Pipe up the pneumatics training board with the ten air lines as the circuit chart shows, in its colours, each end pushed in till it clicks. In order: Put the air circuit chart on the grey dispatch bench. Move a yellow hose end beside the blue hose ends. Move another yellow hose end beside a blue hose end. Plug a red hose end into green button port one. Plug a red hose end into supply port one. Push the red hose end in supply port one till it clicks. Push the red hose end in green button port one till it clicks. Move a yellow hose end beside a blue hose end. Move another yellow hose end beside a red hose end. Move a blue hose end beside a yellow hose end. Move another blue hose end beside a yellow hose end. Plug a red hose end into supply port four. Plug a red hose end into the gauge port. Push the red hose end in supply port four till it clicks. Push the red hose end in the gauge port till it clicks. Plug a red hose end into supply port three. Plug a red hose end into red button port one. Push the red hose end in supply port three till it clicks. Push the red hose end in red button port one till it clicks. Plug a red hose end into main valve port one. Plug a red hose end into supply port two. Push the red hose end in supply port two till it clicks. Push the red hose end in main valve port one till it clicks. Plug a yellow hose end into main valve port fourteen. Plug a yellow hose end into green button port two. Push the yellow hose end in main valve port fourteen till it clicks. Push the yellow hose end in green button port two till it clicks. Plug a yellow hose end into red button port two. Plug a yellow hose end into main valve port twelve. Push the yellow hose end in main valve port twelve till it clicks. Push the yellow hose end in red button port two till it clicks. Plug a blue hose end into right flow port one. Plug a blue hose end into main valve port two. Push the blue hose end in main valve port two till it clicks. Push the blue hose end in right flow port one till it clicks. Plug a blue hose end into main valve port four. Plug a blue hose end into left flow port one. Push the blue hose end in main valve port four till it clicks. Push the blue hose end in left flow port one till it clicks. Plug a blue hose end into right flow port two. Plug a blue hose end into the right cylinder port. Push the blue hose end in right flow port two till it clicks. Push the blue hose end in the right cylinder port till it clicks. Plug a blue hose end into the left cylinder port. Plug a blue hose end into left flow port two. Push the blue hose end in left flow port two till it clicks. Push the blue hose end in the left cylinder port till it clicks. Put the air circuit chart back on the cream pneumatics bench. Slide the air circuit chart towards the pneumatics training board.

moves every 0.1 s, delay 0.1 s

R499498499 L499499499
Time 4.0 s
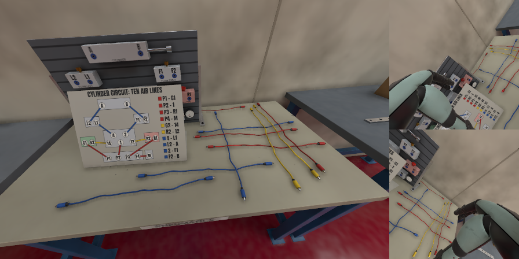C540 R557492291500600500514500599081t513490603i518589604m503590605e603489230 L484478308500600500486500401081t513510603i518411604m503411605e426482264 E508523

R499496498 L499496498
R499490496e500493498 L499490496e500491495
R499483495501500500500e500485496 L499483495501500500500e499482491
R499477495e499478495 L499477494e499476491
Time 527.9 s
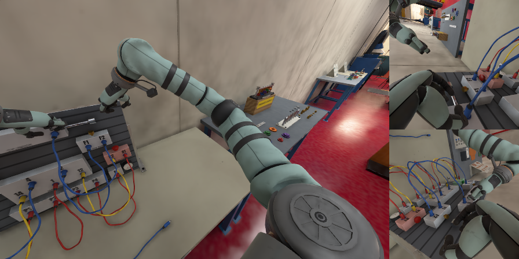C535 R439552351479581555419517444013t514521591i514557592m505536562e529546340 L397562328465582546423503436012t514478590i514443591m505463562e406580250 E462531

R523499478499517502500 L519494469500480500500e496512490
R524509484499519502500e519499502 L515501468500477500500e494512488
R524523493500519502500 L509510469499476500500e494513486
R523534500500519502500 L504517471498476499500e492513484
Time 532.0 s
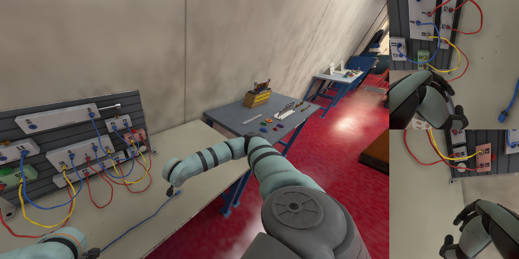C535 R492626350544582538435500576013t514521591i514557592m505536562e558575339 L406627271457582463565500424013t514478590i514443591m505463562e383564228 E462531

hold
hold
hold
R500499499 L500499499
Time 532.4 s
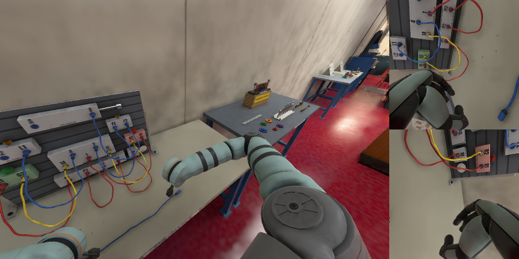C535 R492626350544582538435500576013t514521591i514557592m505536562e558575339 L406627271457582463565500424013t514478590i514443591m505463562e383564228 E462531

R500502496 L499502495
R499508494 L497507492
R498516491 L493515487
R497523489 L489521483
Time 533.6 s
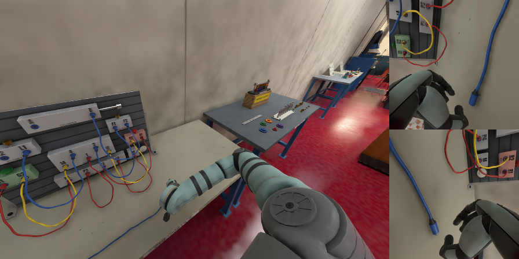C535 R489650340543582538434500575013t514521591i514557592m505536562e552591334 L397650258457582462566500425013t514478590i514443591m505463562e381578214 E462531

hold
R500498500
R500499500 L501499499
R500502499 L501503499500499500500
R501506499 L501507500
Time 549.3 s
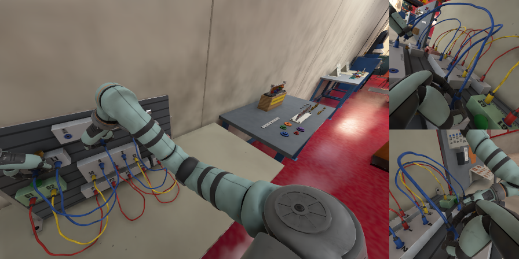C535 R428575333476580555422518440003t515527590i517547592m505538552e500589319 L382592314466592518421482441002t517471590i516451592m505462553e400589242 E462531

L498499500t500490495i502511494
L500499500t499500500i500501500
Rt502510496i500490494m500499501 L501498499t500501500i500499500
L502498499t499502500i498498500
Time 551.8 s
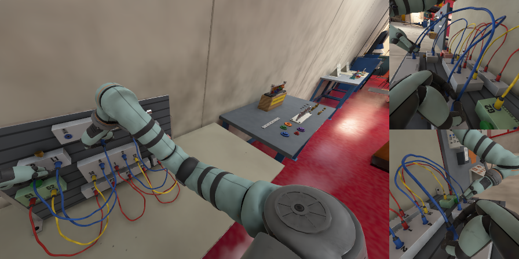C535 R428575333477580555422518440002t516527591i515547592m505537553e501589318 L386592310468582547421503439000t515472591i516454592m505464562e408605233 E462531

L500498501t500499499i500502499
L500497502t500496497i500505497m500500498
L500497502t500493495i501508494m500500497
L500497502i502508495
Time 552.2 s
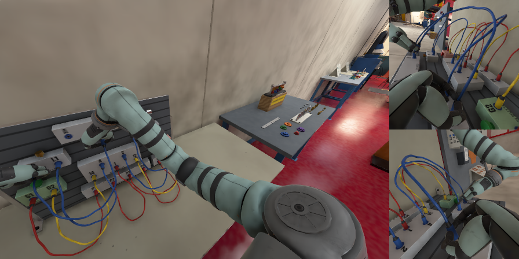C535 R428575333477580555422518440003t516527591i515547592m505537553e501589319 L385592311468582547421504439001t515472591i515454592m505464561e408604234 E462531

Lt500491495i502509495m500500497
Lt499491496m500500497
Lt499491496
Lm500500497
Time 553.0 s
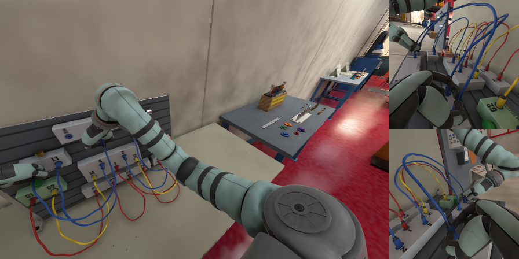C535 R428575333477580555422518440003t516527591i515547592m505537553e501589319 L385591312467582547421504439000t517472591i520456592m506464555e408604235 E462531

L497499506
L495500507m500499499
L495500507
L495500507
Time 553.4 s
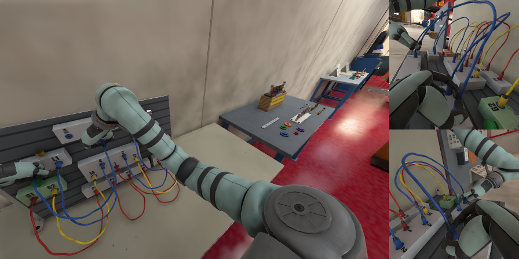C535 R428575334476580555422518440003t516527591i515547592m505537553e500589319 L384591313467582547421504439000t519472590i520455592m506463554e407603236 E462531

hold
hold
L499499503t497492497i497507496
Rt499510495 L500499501t497496499i496501498m500500503
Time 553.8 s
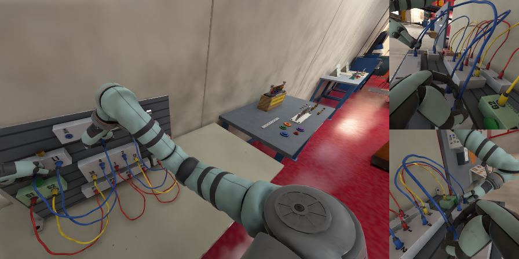C535 R428575334476580555422518440003t516527591i515547592m505537553e500589320 L383591314467582547421504439000t519472590i520455592m506463553e407602237 E462531

L500499500t496502500i495493499m500501506
L500498500t497505501i496490500m500501507
Lt497506501i497489501m500501506
L501497500t496507501m500500504
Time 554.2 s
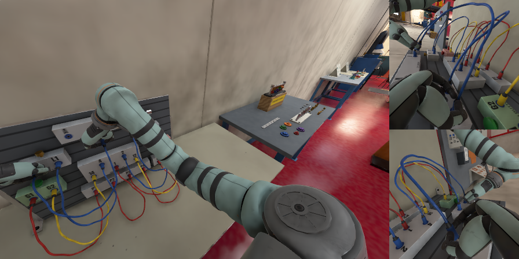C535 R428575333477580555422518440002t515527591i515547592m505537553e501589319 L384591313467582547421503439003t517472590i516450591m506464558e407603235 E462531

L501496499t495506501i499498500
L502494498t497503500
L504489495t500499500e499497503
L505484494
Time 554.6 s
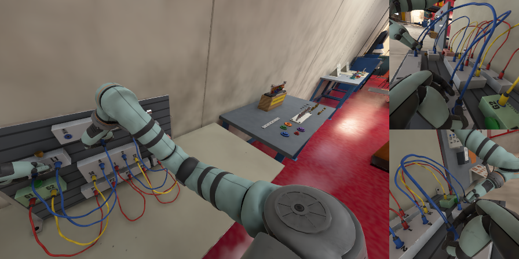C535 R428575333477580555422518440002t515527591i515547592m505537553e501589318 L384590312467582547421503439013t513479591i514444592m506464562e407602235 E462531

L505485495
L504489496
L503493497
hold
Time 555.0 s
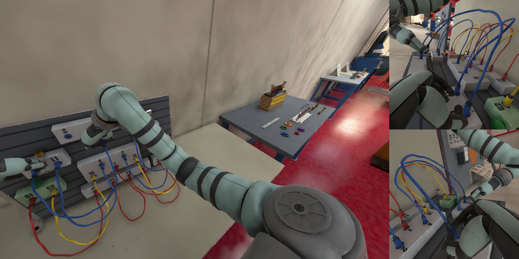C535 R428575333477580555422518440002t515527591i515547592m505537553e501589318 L386584310467582547421503439011t514477591i514444592m506464562e405600235 E462531

hold
Re502498503 L500494496499500501500t500501500i500499500
R501498498 L499489492
R500497495499500500500e502495505 L497481487498500503500
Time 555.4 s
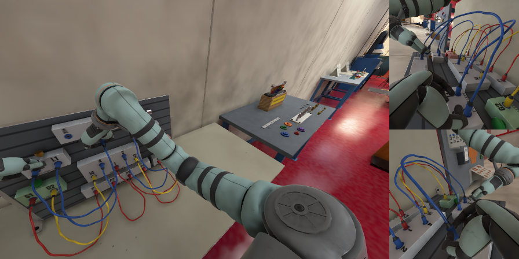C535 R428575333477580555422518440002t515527591i515547592m505537553e502588319 L386583309467582547421502439012t514478591i514444592m506464562e403599234 E462531

R497496491498500499500e501491507 L494474483497500504500
R491495487497499498500e497485506 L493469479496500504500
R484493485495499497500e492479505 L492466477496500504500
R478492487495499496500t500511495i502489493e489472504 L491465477496500505500
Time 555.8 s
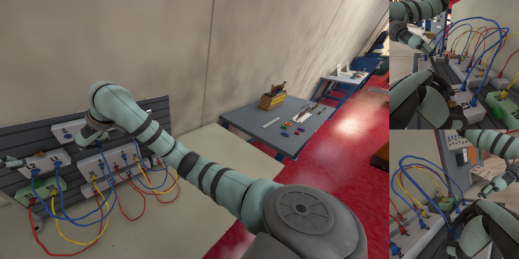C535 R425574329478583551423518439002t515527591i515547592m505537553e500582322 L383572301462582543421495439012t514478591i514443592m506464562e393589229 E462531

R475492491495499496500t501513494i503487492e485471500 L491466479496500505500
R474492494495499497500t501514492i503486490e484472496 L490467483497500504500
R476493496495499498500t502516491i502484489e485474495 L489472487497500504500
R483494497496499499500t502518490i504483487e489479496 L491479493498500503500
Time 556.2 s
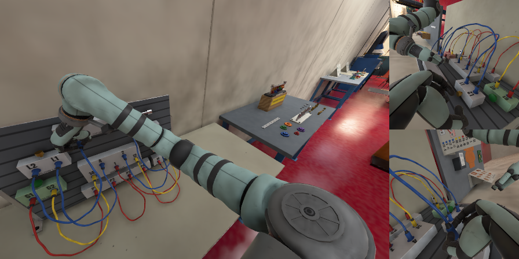C535 R414571325483588545425518437002t514527591i515547592m505537553e494569321 L378558293456581538422486440012t514478591i514443592m506464562e384575224 E462531

R490496498498499499500t503520488i505481485e493487497 L494485497499500502500
Re497493499
Rt503518490i504483487 L501497500
R502498500t502513493i503486491m500501499
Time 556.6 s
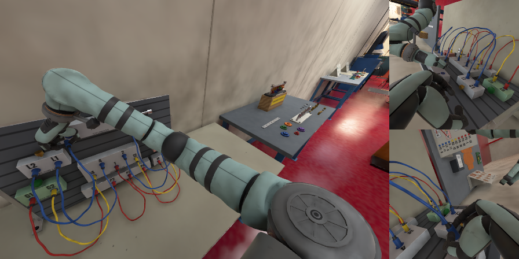C535 R409570324485589542425517436002t514528590i515547592m505537553e493565321 L375553292454581537422483440012t514478591i514443592m506464562e383571224 E462531

Rt501509496i502490494
hold
R500499501498502499500
R498499504496506498500t502509496e499488501
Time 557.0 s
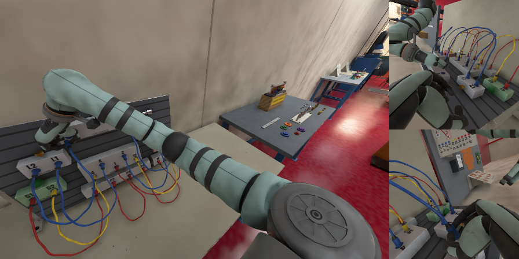C535 R409570325485590542425517436003t514528591i515547592m505538552e492565320 L375553292454581537422483440012t514478591i514443592m506464562e383571224 E462531

R497499506495508497500e498484501
R496499509494509496500t502510495i502489493m500499501
R496499509495507497500t501509496i502490494
R497499507t502511495i502488492
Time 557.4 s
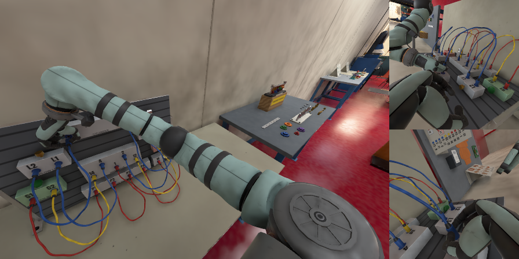C535 R407571328494593535419517444002t514528590i517547592m505538552e490558320 L375553292454581537422483440012t514478591i514443592m506464562e383571224 E462531

R498499506t502513494i501487491
R499498506500500500500t503512494i501488491
R499498505t501509496i501490494
R500498506t501511495i502488493
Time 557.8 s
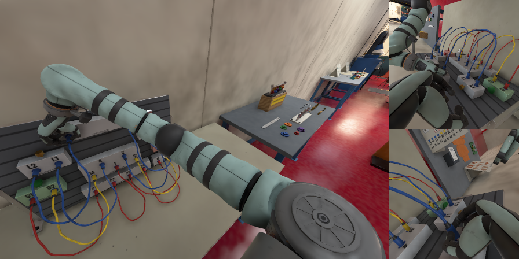C535 R405571330496594534418516445002t515528590i515547592m505537553e489557319 L375553292454581537422483440012t514478591i514443592m506464562e383571224 E462531

R500499506t501513494i502487491
Rt500515492i500486490
Rt501517491i501484488
Rt501518490i503482486
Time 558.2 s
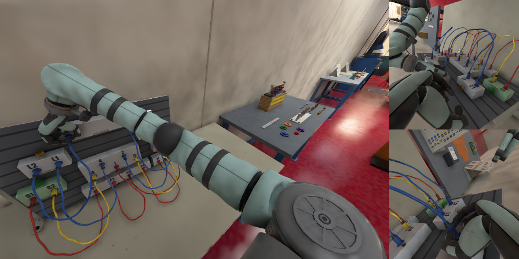C535 R405571331495594535419516444002t516528590i516547592m505537553e488556319 L375553292454581537422483440012t514478591i514443592m506464562e383571225 E462531

Rt501519489
hold
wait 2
R502499502t501515493i503485490
R501498501t500505498i501494497
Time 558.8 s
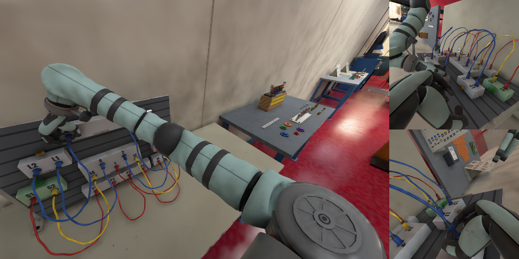C535 R405571331495594535418517445002t516528590i516547592m505537553e489556319 L375553292454581537422483440012t514478591i514443592m506464562e383571225 E462531

R501498500t500499500i500501500
Rt500498500
Rt500498500i500502500
R502499499500500501500t500498500i500502500
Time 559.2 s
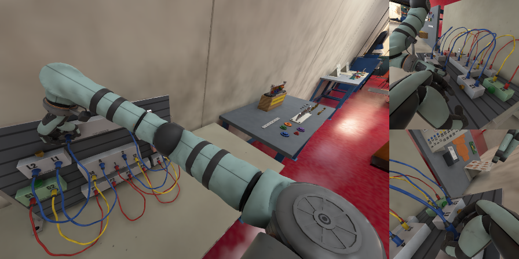C535 R405571331496594535418517445005t516526590i516549592m505537553e489556318 L375553292454581537422483440012t514478591i514443592m506464562e383571224 E462531

R504499497502499505500t499494501i499507500m500500501
R507498496504498510500t498493501i499507499m500499505
R509498494505496516500t498496500i499505499m500500505
R510499493506495519500t499501499m500500505
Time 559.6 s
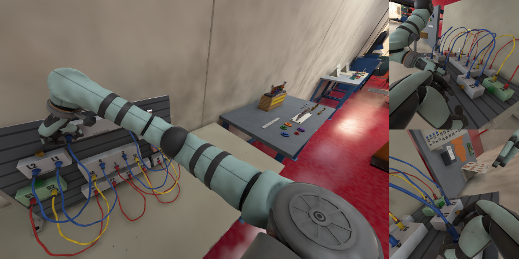C535 R406571330485591538418510443013t515520591i515555592m505537556e492561321 L375553292454581537422483440012t514478591i514443592m506464562e384571224 E462531

R509499494506496517500t500503499m500500505
R506499495504497512500
R504499498502498506500m500500503
Rt500501500
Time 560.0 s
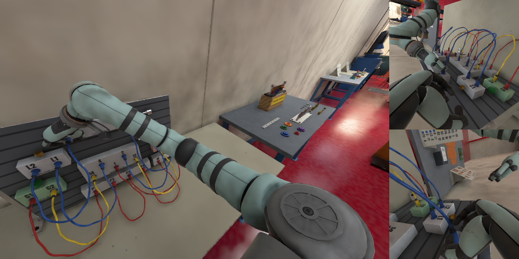C535 R407571327463582544421497439012t515522590i515556592m505537561e500574325 L375553292454581537422483440012t514478591i514443592m506464562e383571224 E462531

hold
R501498499
Rt500502500i500497500
R502498498t500504500i500495500
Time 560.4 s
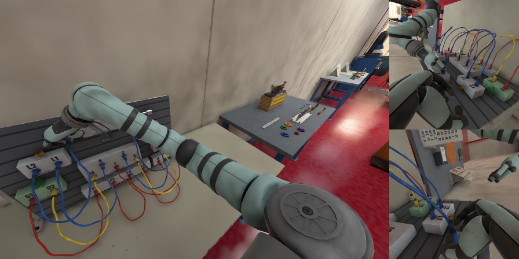C535 R408570328462582544421496439011t515523590i515556592m505537562e501575325 L375553292454581537422483440012t514478591i514443592m506464562e383571224 E462531

R501498497t500504500i500495500
Rt500503500i500495500
Rt500502500i501495500
R501498500t500502500i501495500
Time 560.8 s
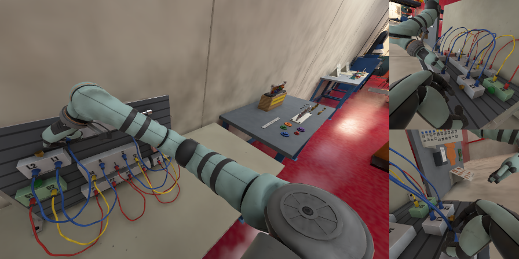C535 R407570327463582544421496439004t515527590i515550592m506537562e501575325 L375553292454581537422483440012t514478591i514443592m506464562e383571224 E462531

R500498501t500502500i501495500
R500498501t500503500i500495500
R500498501t500499500i500499500
R500498502t500502499i501497498
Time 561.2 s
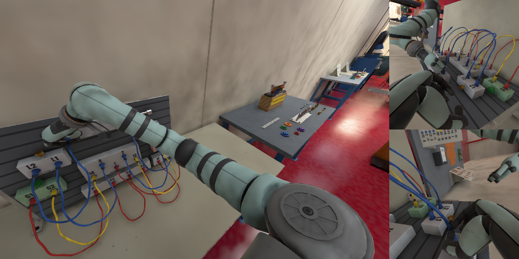C535 R407570327462582543421496439001t515528591i515546593m506537562e500574325 L375553292454581537422483440012t514478591i514443592m506464562e383571224 E462531

R500498503t500506497i501495496m500500497
R500497503t499508496i501494495
R500497503i501494496
Rt499508496i501492496m500500497
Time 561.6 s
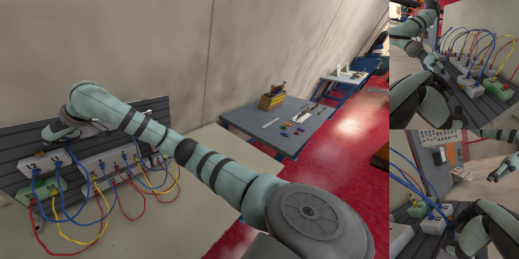C535 R406569328462582543421496439001t516528590i516546591m506537560e499574325 L375553292454581537422483440012t514478591i514443592m506464562e383571225 E462531

hold
Rm500500497
hold
Rm500500498
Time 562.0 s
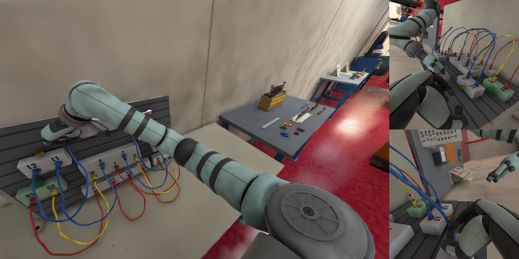C535 R406569328462582543421496439001t516528590i516546591m506537556e499574325 L375553292454581537422483440012t514478591i514443592m506464562e383571225 E462531

R501500504
R501500505m500500498
R500500507
R498501509
R497501510t498509496m500501498
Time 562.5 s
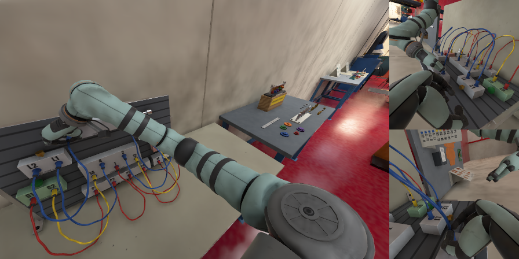C535 R406569329462582543421496439001t517527590i516545591m506537554e499574326 L374553292454581537422483440012t514478591i514443592m506464562e383571225 E462531

R497502511
R497502509
R498501507500501499500
hold
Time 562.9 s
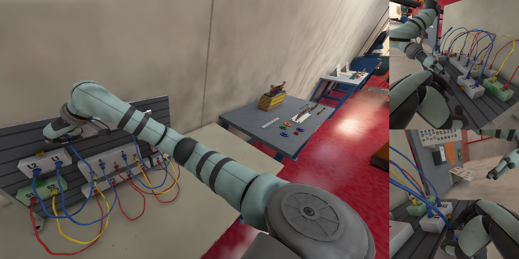C535 R405569330462582543421496439002t517527591i516544590m506538552e498573326 L374553292454581537422483440012t514478591i514443592m506464562e383572226 E462531

hold
R499501506t499508497i501495499 L500499502
R500500504t499503499i500498500
R501499502t500499500i500501500
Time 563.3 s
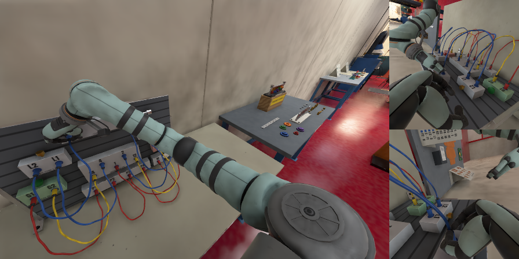C535 R405569330463582544421497439002t517527591i516544590m506538552e498573326 L374553292454581537422483440012t514478591i514443592m506464562e383571226 E462531

R501499500
Rt500498500i500503500
R502498500t499497500
R503497499t499494501i499508501m500500501
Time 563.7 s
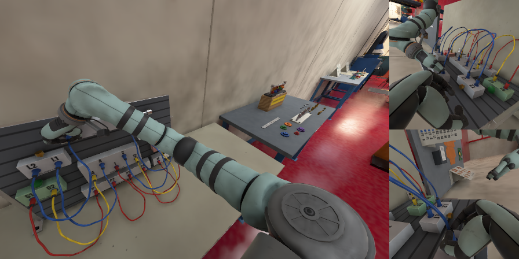C535 R406569329463582544421497439003t518526590i516545589m506538552e499573325 L375553292454581537422483440012t514478591i514443592m506464562e383571224 E462531

R503495498t497494500i498509501m500499505
R505489496t498498500m500498506
R506484494t498501500i499504501m500499506
R506485494m500500505
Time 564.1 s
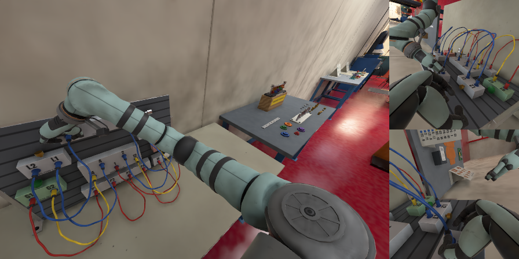C535 R407566328463582544421497439012t516521591i515555591m506536557e499571325 L375553292454581537422483440012t514478591i514443592m506464562e383571224 E462531

R505488496m500500504
R503493498
R502497499
hold
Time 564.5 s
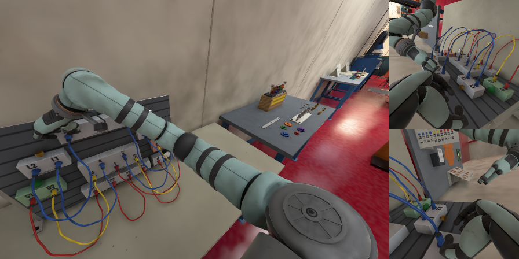C535 R408563326463582544421497439011t515522591i514555591m506536562e499569326 L375553292454581537422483440012t514478591i514443592m506464562e383571224 E462531

hold
E506501
E526504
E555509
E587514
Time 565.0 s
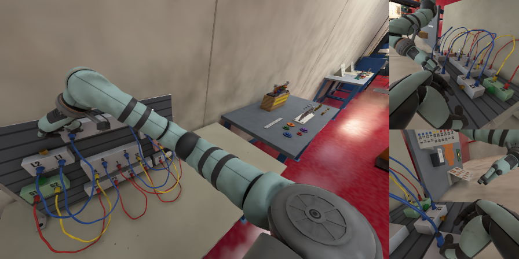C535 R411563329465582545419497442011t515522591i514555591m506536562e502569326 L377553296455581538420483442012t514478591i514443592m506464562e383571228 E464531

E616518
E638522
E650524
E652524
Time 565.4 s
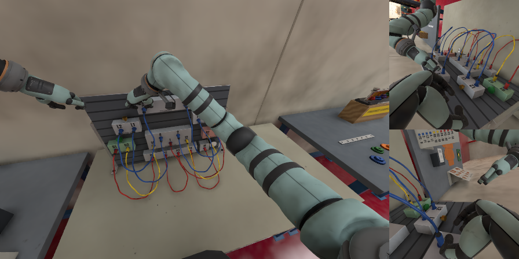C541 R475560361492582557400497491011t515522591i514555591m506536562e552567312 L429551350481581556402483491012t514478591i514443592m506464562e399569288 E495536

E643523
E625520
E599516
E566511
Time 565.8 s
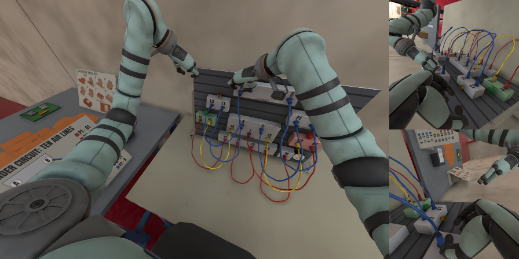C546 R549559356523582552411497545011t515522591i514555591m506536562e588565274 L503549371513581557412483544012t514478591i514443592m506464562e446567334 E527541

hold
hold
hold
hold
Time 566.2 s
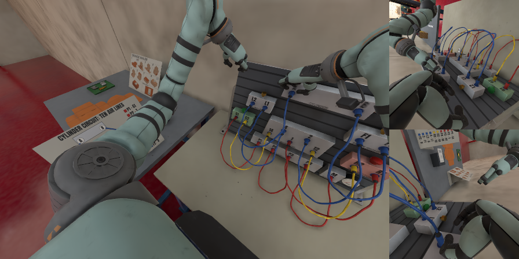C547 R576558342534582546423497564011t515522591i514555591m506536562e596565253 L535548367526581553424483563012t514478591i514443592m506464562e471567344 E540543

hold
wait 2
R497495494500501500500t499499500i500502501 L498497495500498500500
R492492489500502500500 L495495492500496500500
R487489480500504500500 L491492487500493499500
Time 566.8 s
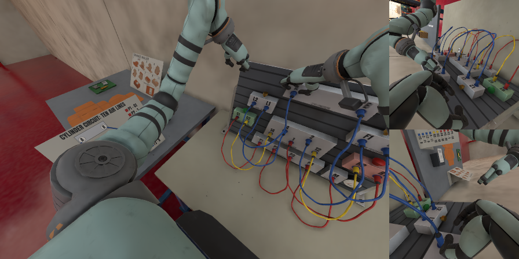C547 R576558342535582545424497564011t515522591i514556591m506536562e596564253 L535548366525581553423483562012t514478591i514443592m506464562e470567344 E540543

R485488472500505499500 L488490482499491499500
R491491466500505499500e511502490 L486490480499489499500
R502497461499504500500 L487491479499488498500
R515504460499503500500 L492498482498488498500e491500500
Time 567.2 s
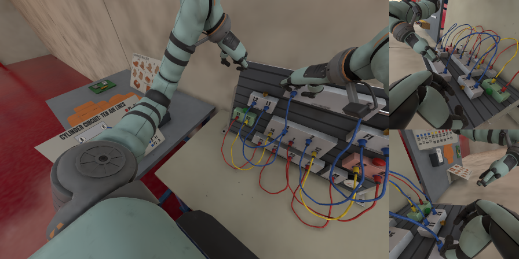C547 R571554329539581543429497570013t514521591i514557592m506536562e602565247 L529545359518581556414485549012t514478591i514443592m506464562e462563345 E540543

R526508460499502500500 L497506486498488498500e494506499
R531511460 L502514490499487497500e496512498
R532512460499502500500 L505520493500486497500e499517497
R531512459 L506523494500486498500e502519495
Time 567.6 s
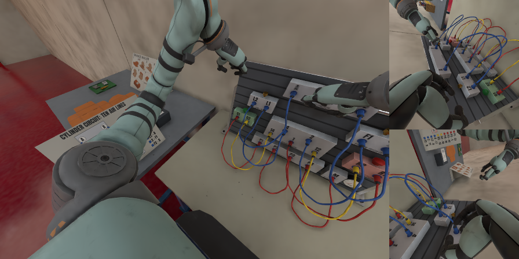C547 R582558312540581542430498572013t514521591i514557592m506536562e612571232 L528549354510581558406490531012t514478591i514443592m506464562e459568345 E540543

R531512459498502500500 L506524494500487498500e504519494
R531512459 L506523494500487498500e504519494
R531513460499502500500 L506524494500486497500e504518494
R531515461 L507524495500486497500e504517494
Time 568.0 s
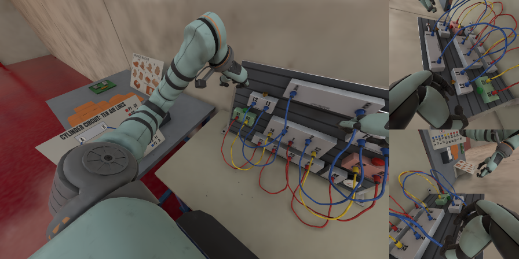C547 R595564294542582540432498574013t514521591i514557592m506536562e618578212 L531561352501581559401493511012t514478591i514443592m506464562e460576343 E540543

R530517462499502500500 L507524495500487498500e505517494
R530519462 L506524495500487498500e506516494
R529520463 L506523495500487498500e506515493
R526520466499502499500 L505522496500487498500e506514493
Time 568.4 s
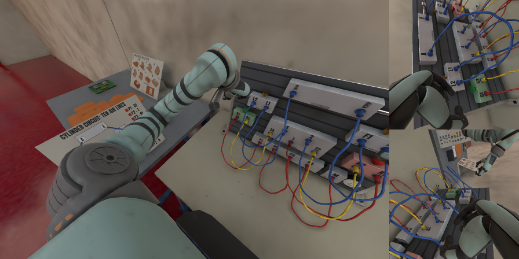C547 R608572278542582539434498575013t514521591i514557592m506536562e616587192 L533572351491581558401497490012t514478591i514443592m506464562e462582340 E540543

R522517470 L504518496500489498500
R516513477e490513480 L503514497500492498500
R511507485499501500500 L502508498500495499500
R505503493 L500504499
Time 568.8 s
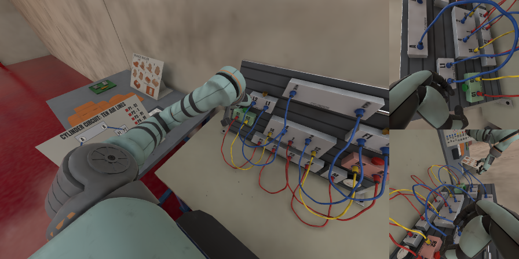C547 R617579267543582538435499576013t514521591i514557592m506536562e611593182 L535580350485582556403499475012t514478591i514443592m506464562e464586338 E540543

hold
R499499500 L499498499500500499500
hold
hold
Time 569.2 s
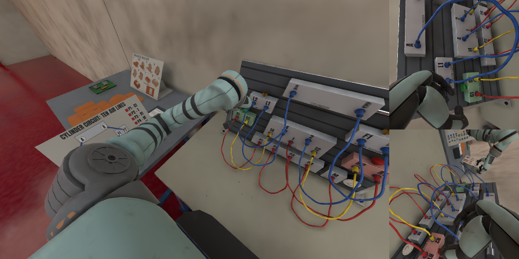C547 R618580266543582537435499576013t514521591i514557592m506536562e611593182 L536580349485582556403500474012t514478591i514443592m506464562e464587338 E540543

hold
L498499500
hold
R498498500
hold
